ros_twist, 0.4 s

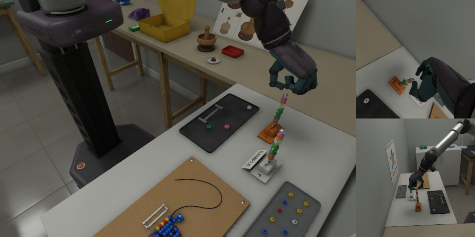R 775 148 154, 0 -1 -100, 99 14 -1, 8, tips 17 31 107, 18 64 108, 6 43 74, -10 40 66, -21 39 60. Camera 842 -355 477, -48 55 -68, 78 63 -4

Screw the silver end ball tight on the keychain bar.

twist: {linear: {x: -0.001, y: 0.001, z: 0.016}, angular: {x: -0.01, y: 0.01, z: 0.65}}
gripper: {position: 0.007}
thumb: {thumb_x: 0.000, thumb_y: 0.000, thumb_z: 0.000}
index: {index_x: 0.000, index_y: 0.000, index_z: 0.000}
middle: {middle_x: 0.000, middle_y: 0.000, middle_z: 0.000}
ring: {ring_x: 0.000, ring_y: 0.000, ring_z: 0.000}
little: {little_x: 0.000, little_y: 0.000, little_z: 0.000}
